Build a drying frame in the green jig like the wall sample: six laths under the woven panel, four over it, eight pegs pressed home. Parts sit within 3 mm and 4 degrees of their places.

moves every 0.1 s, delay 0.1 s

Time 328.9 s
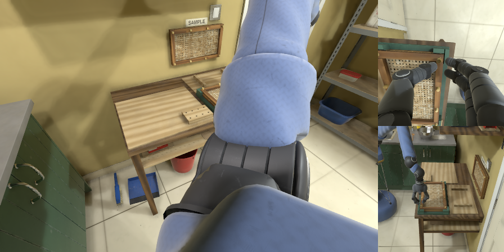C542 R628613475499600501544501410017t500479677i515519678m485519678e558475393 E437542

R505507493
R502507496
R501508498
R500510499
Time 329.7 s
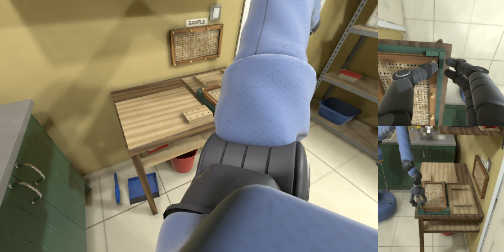C542 R630620473499600502544502410015t500482675i515519678m485519678e560478395 E437542

Rt500496502
hold
R501505498
R501504498t500490502i500505500m500505500
R500499498t500479502i500513500m500513500
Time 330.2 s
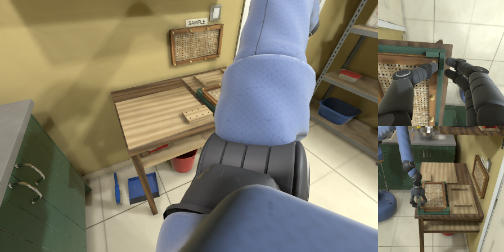C542 R630621473499600502544502410015t500482675i515519678m485519678e561479395 E437542

R500491498t500468501i500521500m500521500
R497478500t500461499i500525500m500525500
R493464501t500483499
R486455504t500498500
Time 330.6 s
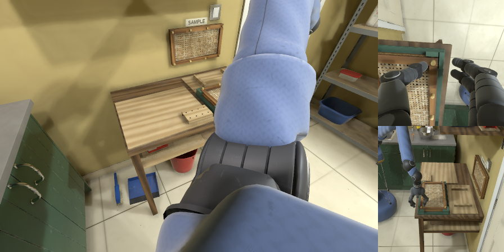C542 R629616472500600501544501410075t500445676i515543678m485543678e558474392 E437542

R481454506t500506500
R475457511t500505500
R470461514
R468465514e489492497
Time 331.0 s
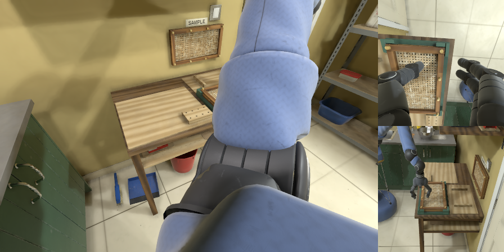C542 R620597477500600502544501410077t500449676i515548678m485549678e551464387 E437542

R469468513e491494498
R474473510500500501500e495497499
R481480507e499500500
R489487504
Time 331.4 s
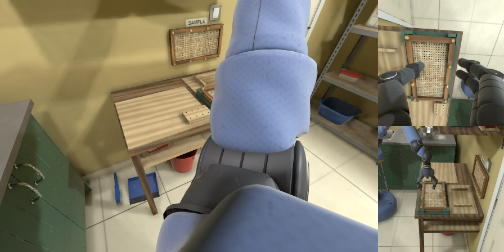C542 R608585482500600501544501410076t500450676i515548678m485549678e545460384 E437542

R494493502
hold
hold
hold
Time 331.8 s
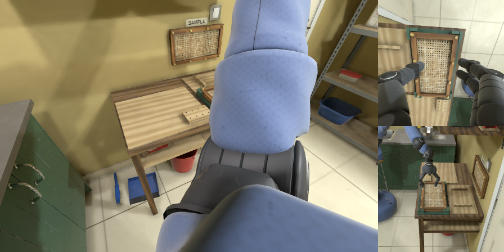C542 R605583484500600501544501410076t500450676i515548678m485549678e545459384 E437542

hold
hold
hold
hold
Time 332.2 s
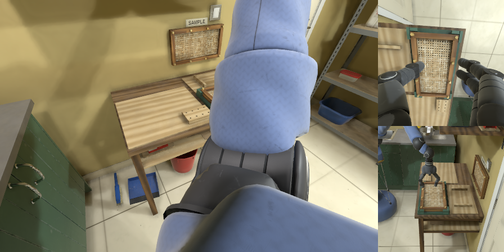C542 R605583484499600501544501410076t500450676i515548678m485549678e545459384 E437542

hold
hold
hold
